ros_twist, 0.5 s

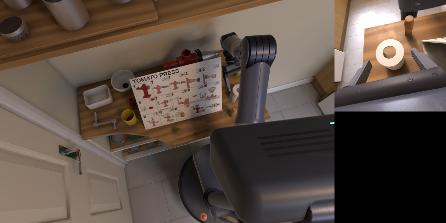R 415 -146 92, -70 -10 -71, -14 99 0, 96. Base. Camera -21 281 974, 41 -4 -91, -25 -97 -7

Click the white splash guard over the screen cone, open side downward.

twist: {linear: {x: -0.046, y: -0.008, z: -0.047}, angular: {x: 0.00, y: 0.00, z: 0.00}}
gripper: {position: 0.096}
cmd_vel: {linear: {x: 0.000, y: 0.000}, angular: {z: 0.000}}
